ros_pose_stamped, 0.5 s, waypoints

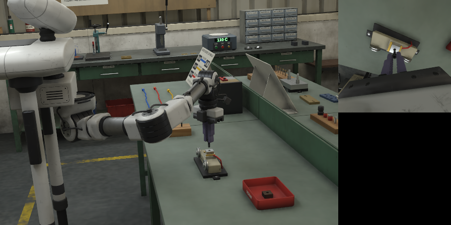R 705 18 118, -1 0 -100, 58 -82 -1, 12. Base. Camera 387 -1581 675, 11 96 -27, 99 -12 -5
pose: {position: {x: 0.7054, y: 0.0185, z: 0.1176}, orientation: {x: -0.953, y: -0.304, z: 0.004, w: 0.002}}
gripper: {position: 0.0115}
base: {forward: 0.0000, left: 0.0000, turn_left: 0.000}

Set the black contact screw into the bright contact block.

pose: {position: {x: 0.7077, y: 0.0202, z: 0.1036}, orientation: {x: -0.953, y: -0.304, z: 0.004, w: 0.002}}
gripper: {position: 0.0067}
base: {forward: -0.0002, left: -0.0001, turn_left: 0.000}
